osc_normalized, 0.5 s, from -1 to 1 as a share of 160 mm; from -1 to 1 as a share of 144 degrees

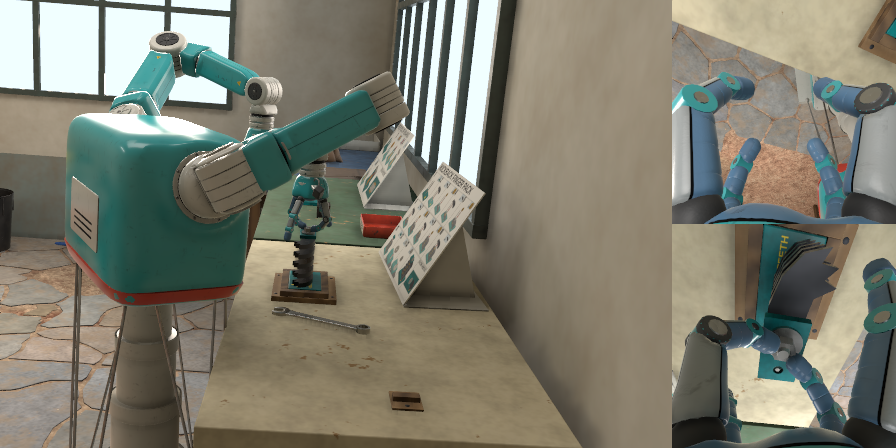R 368 10 139, 1 1 -100, -42 91 0, 12, tips 0 -14 111, 77 0 121, 0 12 111, -82 0 119. L 353 244 210, -1 0 -100, 58 -81 -1, 64, tips 0 39 123, 38 0 123, 0 -39 123, -39 0 123. Base. Camera -467 -1390 549, 53 82 -23, 85 -53 8

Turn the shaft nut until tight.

[-0.004, -0.003, 0.000, 0.000, 0.000, 0.000, 0.61, 0.000, -0.065, 0.015, 0.033, 0.000, -0.019, 0.000, 0.069, 0.013, -0.017, 0.000, -0.012, 0.000, 0.000, 0.000, 0.000, 0.000, 0.000, -0.02, 0.000, 0.000, 0.000, 0.000, 0.000, 0.000, 0.000, 0.000, 0.000, 0.000, 0.000, 0.000, 0.000, 0.000, 0.000]
